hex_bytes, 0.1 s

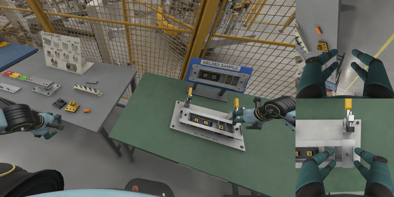R 482 540 282, 11 96 24, 94 -2 -33, 45, tips 19 -31 130, 19 31 131, -19 31 131, -19 -31 130. L -456 515 247, -26 91 31, -19 27 -94, 32, tips 19 24 131, 19 -24 131, -19 -24 131, -19 24 131. Base. Camera 1506, 0 77 63, 100 0 0

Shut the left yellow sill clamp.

8A671C7BC7FE8797FE9218007F880D800800800800800800800800800800800800800800800B65800800800800800800800800800800800800800800800
